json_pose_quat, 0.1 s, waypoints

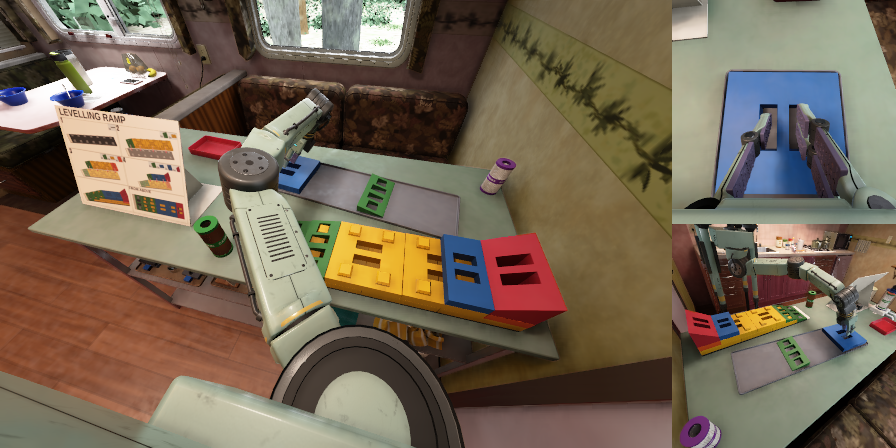R 873 358 66, 8 54 -84, 99 -14 0, 32. Base. Head 14 50. Camera 230 18 543, 62 15 -77, 24 -97 0
{"arm": {"position": [0.873, 0.358, 0.066], "rotation": [0.186, -0.722, -0.631, -0.215], "gripper": 0.032}, "base": [0.000, 0.000, 0.000], "head": [0.243, 0.873]}

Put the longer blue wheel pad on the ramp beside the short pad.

{"arm": {"position": [0.873, 0.358, 0.041]}, "base": [0.000, -0.001, 0.000], "head": [0.226, 0.875]}
